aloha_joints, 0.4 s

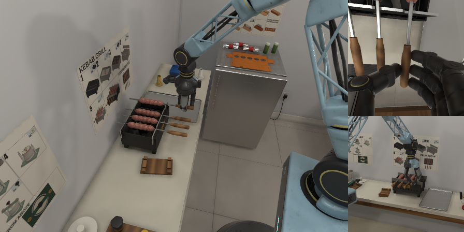R joints 25 29 6 110 -14 41 65, 638 -243 1023, 0 -11 -99, 27 -96 11, 12, tips 0 -19 175, 30 16 178, 0 16 178, -30 15 177. Torso joints 555. Base. Camera 350 505 1658, 31 -68 -66, -89 -45 4
[0.441, 0.501, 0.113, 1.911, -0.250, 0.713, 1.139, 0.08, 0.000, -0.019, 0.175, 0.030, 0.016, 0.178, 0.000, 0.016, 0.178, -0.030, 0.015, 0.177, 0.555, 0.000, 0.000, 0.000]

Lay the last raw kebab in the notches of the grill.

[0.442, 0.502, 0.117, 1.919, -0.244, 0.699, 1.137, 0.00, 0.000, 0.002, 0.165, 0.030, 0.005, 0.173, 0.000, 0.003, 0.173, -0.030, 0.006, 0.174, 0.555, 0.000, 0.000, 0.000]
